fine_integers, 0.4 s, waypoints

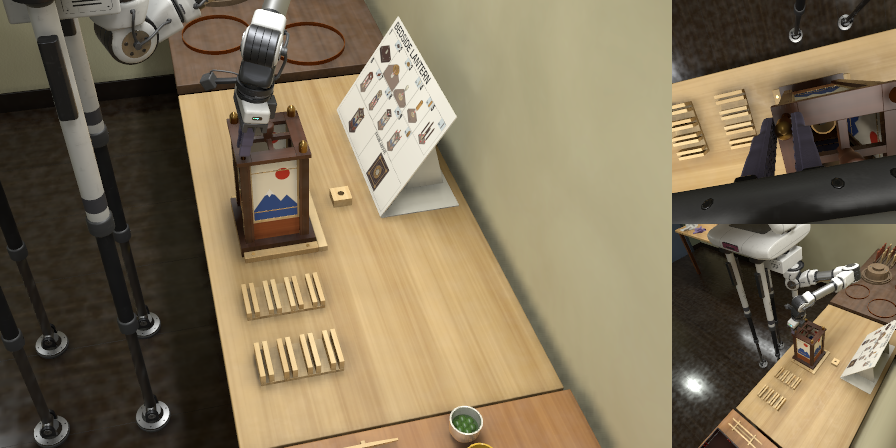R 431 -273 290, -20 0 -98, 0 100 0, 17. Base. Camera 294 -1493 1275, 18 69 -70, 97 -24 2
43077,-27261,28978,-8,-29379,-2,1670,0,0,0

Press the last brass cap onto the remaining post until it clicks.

42800,-27105,28701,104,-29357,154,1000,-1,1,0
